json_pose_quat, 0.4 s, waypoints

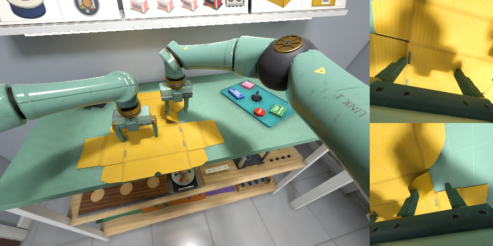R 625 -73 48, 0 0 -100, 0 -100 0, 59. L 551 80 15, 1 0 -100, 0 -100 0, 110. Base. Head -11 46. Camera 182 -16 436, 68 -14 -72, -20 -98 0
{"right": {"position": [0.625, -0.073, 0.048], "rotation": [0.002, 1.000, -0.001, -0.001], "gripper": 0.059}, "left": {"position": [0.551, 0.080, 0.015], "rotation": [0.000, -1.000, -0.002, -0.003], "gripper": 0.110}, "base": [0.000, 0.000, 0.000], "head": [-0.199, 0.800]}

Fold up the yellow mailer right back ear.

{"right": {"position": [0.604, -0.070, 0.035]}, "left": {"position": [0.550, 0.080, 0.008], "rotation": [0.000, -1.000, -0.001, -0.001]}}
